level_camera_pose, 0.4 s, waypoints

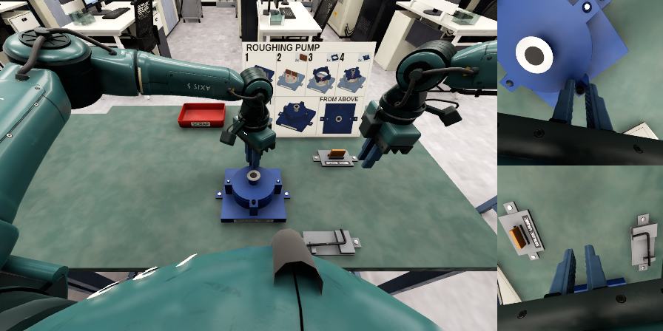R 271 342 318, 0 100 0, 0 0 -100, 14. L 11 409 377, 0 100 -1, -59 1 80, 16. Base. Head 10 49. Camera 487, 0 75 66, 100 0 0
R568585330500600500500500400014 L503602344500600499441501580016 B500500500 E500500

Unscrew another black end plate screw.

L503602344500600499446501584000 E501496
